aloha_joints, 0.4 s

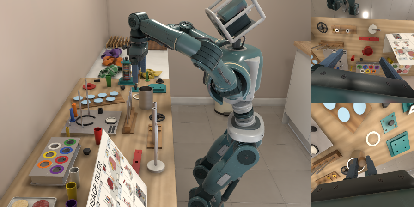R joints 109 30 -109 72 -72 88 43, 559 -198 199, -1 -1 -100, -8 -100 1, 24. L joints -21 129 44 92 -52 103 -152, 400 338 389, 0 0 -100, 0 100 0, 110. Torso joints 407. Base. Camera 88 1472 826, 19 -88 -43, -98 -22 1
[-0.367, 2.253, 0.762, 1.605, -0.913, 1.793, -2.649, 1.00, 1.905, 0.528, -1.899, 1.257, -1.251, 1.530, 0.755, 0.22, 0.407, 0.000, 0.000, 0.000]

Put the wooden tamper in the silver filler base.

[-0.367, 2.253, 0.762, 1.605, -0.912, 1.793, -2.649, 1.00, 1.864, 0.264, -1.853, 1.053, -1.225, 1.550, 0.820, 0.00, 0.407, 0.000, 0.000, 0.000]
